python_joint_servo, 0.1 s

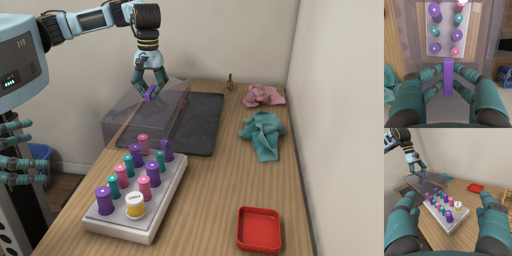R joints -10 40 44 121 -71 79 -122, 426 -320 323, 60 76 -26, 74 -65 -17, 112, tips 19 -66 131, 19 66 131, -19 66 131, -19 -66 131. L joints 102 28 -89 85 -77 94 -119, 508 85 269, 0 -8 -100, -100 -7 1, 11, tips 19 14 129, 19 -14 130, -19 -14 130, -19 14 130. Torso joints 702. Base. Camera 864 -713 682, -23 82 -53, 96 27 -1
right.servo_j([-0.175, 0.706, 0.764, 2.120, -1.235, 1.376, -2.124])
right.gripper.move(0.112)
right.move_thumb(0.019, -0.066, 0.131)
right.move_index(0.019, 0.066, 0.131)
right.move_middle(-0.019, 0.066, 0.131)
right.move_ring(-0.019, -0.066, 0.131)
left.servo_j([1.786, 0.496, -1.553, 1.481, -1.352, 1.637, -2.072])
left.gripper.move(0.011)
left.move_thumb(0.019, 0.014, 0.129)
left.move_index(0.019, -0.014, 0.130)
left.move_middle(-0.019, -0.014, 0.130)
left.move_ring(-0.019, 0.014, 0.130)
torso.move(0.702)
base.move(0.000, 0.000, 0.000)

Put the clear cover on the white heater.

right.servo_j([-0.176, 0.704, 0.766, 2.120, -1.233, 1.377, -2.126])
left.servo_j([1.796, 0.273, -1.536, 1.299, -1.350, 1.641, -2.063])
left.gripper.move(0.000)
left.move_thumb(0.019, -0.010, 0.116)
left.move_index(0.019, 0.024, 0.104)
left.move_middle(-0.019, 0.023, 0.106)
left.move_ring(-0.019, -0.023, 0.104)
